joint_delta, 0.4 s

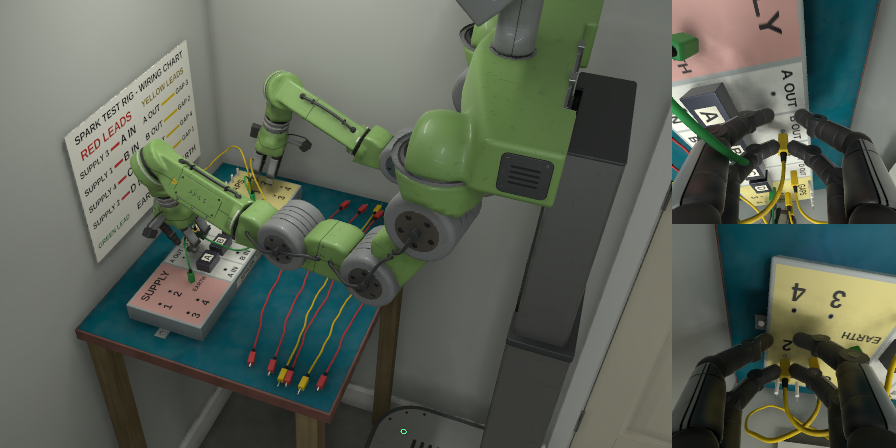R joints 6 -7 73 46 41 -121 -64, 583 -248 67, 23 -3 -97, -17 98 -7, 18, tips 18 -17 147, 18 17 147, -18 12 145, -18 -11 144. L joints -10 28 46 30 59 -123 -136, 634 30 69, 2 -28 -96, 98 -19 7, 19, tips 18 18 146, 18 -18 147, -18 -11 144, -18 11 144. Torso joints 701. Base. Camera -68 1014 1092, 27 -72 -64, -93 -36 2

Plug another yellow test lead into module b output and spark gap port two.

R495541489451507470517499t500500501i500500500m500485493r500514494 L487505492501466502505499t500500500i500501500m500515493r500486494 B500500500
